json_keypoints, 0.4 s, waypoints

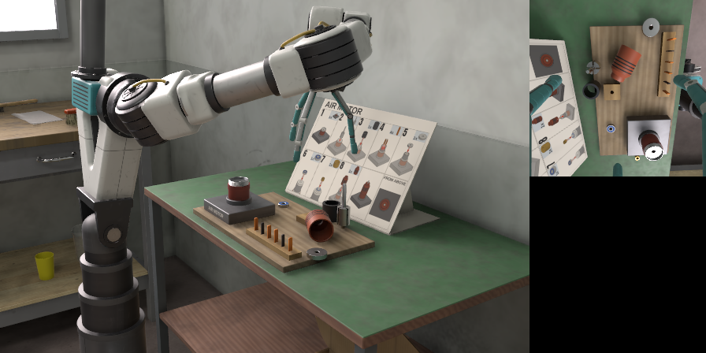R 469 -199 1038, -3 7 -100, -85 53 6, 175, tips 0 -96 200, 83 48 200, -83 48 200. Camera -433 -1378 1424, 52 80 -30, 84 -54 0
{"arm": {"points": [472.2, -207.3, 1158.1, 551.8, -249.9, 1032.6, 386.5, -147.3, 1044.3], "thumb": [0.0, -96.2, 199.6], "index": [83.2, 47.9, 199.6], "middle": [-83.2, 48.0, 199.6]}}

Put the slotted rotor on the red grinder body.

{"arm": {"points": [479.7, -203.6, 1165.1, 563.4, -251.2, 1044.2, 394.5, -153.9, 1046.1]}}
